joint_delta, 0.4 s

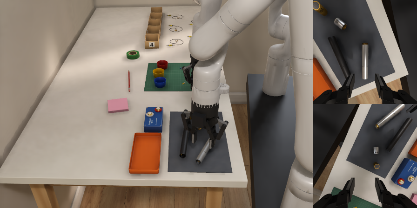R joints 58 22 18 104 -7 56 87, 352 -39 128, 0 0 -100, 82 57 0, 46. L joints 27 15 -3 126 1 39 77, 325 184 77, 0 0 -100, -95 30 0, 46. Camera 294 931 730, 18 -80 -58, -98 -19 -4

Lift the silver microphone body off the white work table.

L499513500509501478500500
